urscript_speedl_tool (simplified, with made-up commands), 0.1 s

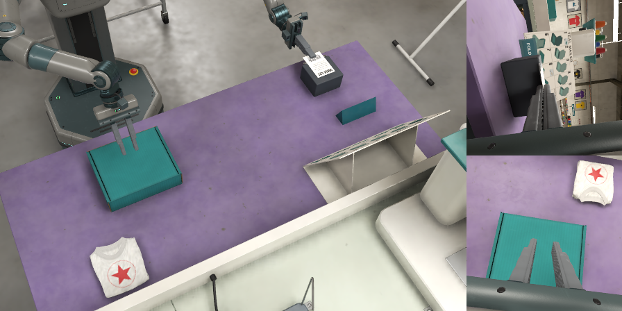R -294 1488 1001, 19 91 -38, -89 0 -45, 30. L 343 1594 1512, 45 -1 -89, 0 -100 1, 0. Base. Camera 1669, 2 84 55, 100 -2 0

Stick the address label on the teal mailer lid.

right: speedl(in_tool([0.000, 0.000, 0.000, 0.00, 0.00, 0.00]), a=5)
right: rq_move(196)
left: speedl(in_tool([0.001, 0.021, 0.000, 0.14, 0.00, 0.02]), a=5)
left: rq_move(255)
set_base([0.000, 0.000, 0.00])
